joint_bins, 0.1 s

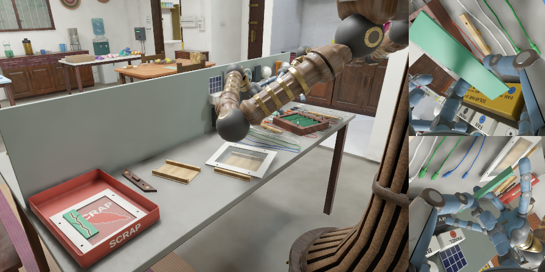R joints 65 71 -97 127 91 -54 -33, 542 -57 1019, 6 72 -69, 0 70 72, 22, tips 0 -21 179, 146 0 158, 0 20 179, -146 0 157. L joints 58 55 -89 118 82 -73 -30, 574 41 963, -1 -66 -75, -11 75 -65, 35, tips 0 26 179, 126 0 172, 0 -28 179, -134 0 168. Torso joints 362. Base. Camera -245 1143 1397, 69 -61 -39, -67 -74 -3

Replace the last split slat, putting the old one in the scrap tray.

128 128 128 128 128 128 128 28 128 128 128 128 128 128 128 128 128 128 128 128 126 126 128 128 128 131 122 26 128 128 128 128 128 128 128 128 128 128 128 128 128 128 128 128
